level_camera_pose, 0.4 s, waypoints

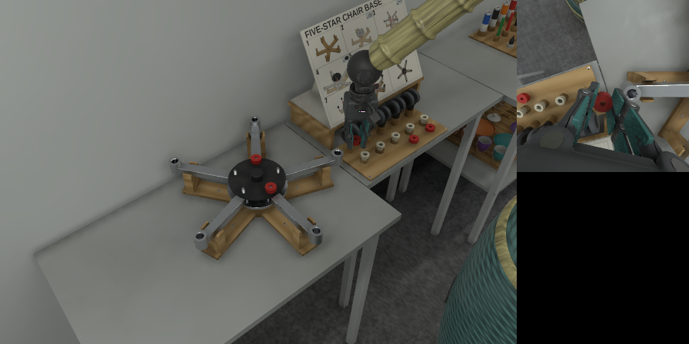R 233 899 1014, 1 100 1, -100 1 -4, 24. Camera 1033, -3 71 70, 100 4 0
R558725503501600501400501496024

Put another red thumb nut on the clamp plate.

R533725491500600500416500445016
